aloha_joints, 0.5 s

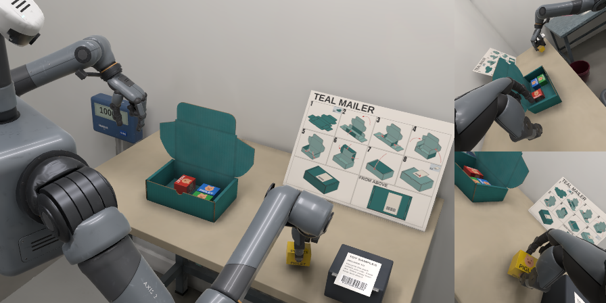R joints 8 37 3 112 54 -76 -17, 564 -319 57, 7 5 -100, 84 53 9, 22, tips 16 20 123, 26 72 125, 6 44 68, -13 40 60. L joints 14 70 3 129 95 -80 -13, 469 240 199, -2 1 -100, -52 85 1, 29, tips 17 -15 123, 26 -77 125, 6 -44 75, -13 -40 66. Torso joints 622. Base. Camera -213 -839 801, 62 62 -48, 73 -69 5
[0.242, 1.229, 0.061, 2.260, 1.658, -1.394, -0.224, 0.30, 0.017, -0.015, 0.123, 0.026, -0.077, 0.125, 0.006, -0.044, 0.075, -0.013, -0.040, 0.066, 0.138, 0.648, 0.060, 1.948, 0.941, -1.334, -0.294, 0.22, 0.016, 0.020, 0.123, 0.026, 0.072, 0.125, 0.006, 0.044, 0.068, -0.013, 0.040, 0.060, 0.622, 0.000, 0.000, 0.000]

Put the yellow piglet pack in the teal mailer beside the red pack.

[0.241, 1.229, 0.061, 2.260, 1.658, -1.394, -0.224, 0.31, 0.017, -0.015, 0.123, 0.026, -0.077, 0.125, 0.006, -0.044, 0.075, -0.013, -0.040, 0.066, 0.199, 0.694, 0.100, 1.996, 0.992, -1.431, -0.228, 0.07, 0.018, 0.029, 0.122, 0.025, 0.062, 0.123, 0.006, 0.045, 0.064, -0.013, 0.042, 0.057, 0.622, 0.000, 0.000, 0.000]
